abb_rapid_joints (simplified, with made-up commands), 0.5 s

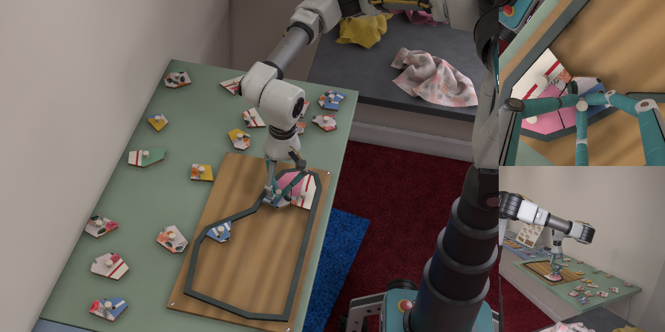R joints 71 32 -90 97 -108 82 -121, 459 -45 34, 0 0 -100, 99 13 0, 10, tips 0 -10 199, 10 6 199, -10 6 199. Torso joints 413. Base. Camera 378 1156 1420, 9 -67 -73, -99 -13 1
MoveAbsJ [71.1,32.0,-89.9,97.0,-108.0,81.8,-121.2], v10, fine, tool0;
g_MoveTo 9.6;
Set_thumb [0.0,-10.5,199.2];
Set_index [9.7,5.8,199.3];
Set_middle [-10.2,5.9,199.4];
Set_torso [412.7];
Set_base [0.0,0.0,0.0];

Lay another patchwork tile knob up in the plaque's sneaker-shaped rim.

MoveAbsJ [70.8,32.5,-90.1,96.9,-108.2,81.3,-121.6], v20, fine, tool0;
g_MoveTo 8.9;
Set_thumb [0.0,-11.7,199.2];
Set_index [10.8,5.8,199.3];
Set_middle [-11.2,5.8,199.3];
